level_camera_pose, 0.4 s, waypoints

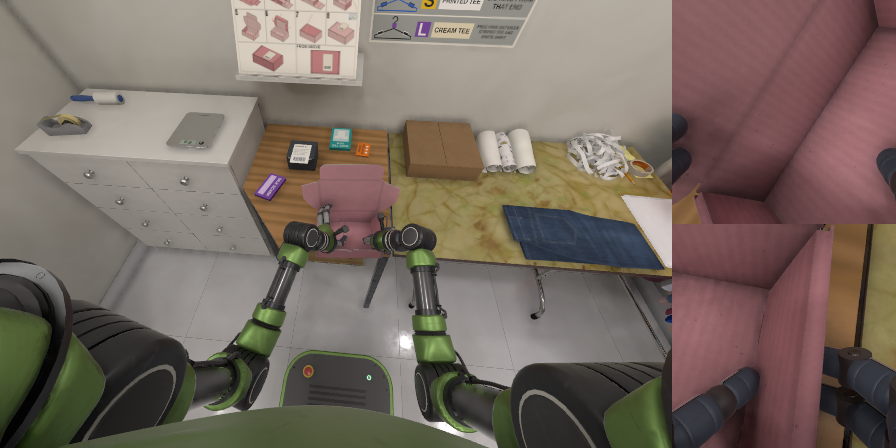R 152 774 461, 0 79 62, 97 -16 21, 24, tips 0 -22 144, 12 20 146, -12 18 144. L 0 739 490, 27 49 83, 46 69 -56, 114, tips 0 66 146, 12 -65 146, -12 -64 147. Base. Camera 1543, 0 84 55, 100 0 0
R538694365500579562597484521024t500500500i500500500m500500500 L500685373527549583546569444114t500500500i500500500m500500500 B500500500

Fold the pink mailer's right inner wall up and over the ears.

R540693366500579562597484520007t500515495i500490497m500496499 L500689372525550583544570444126t500527487
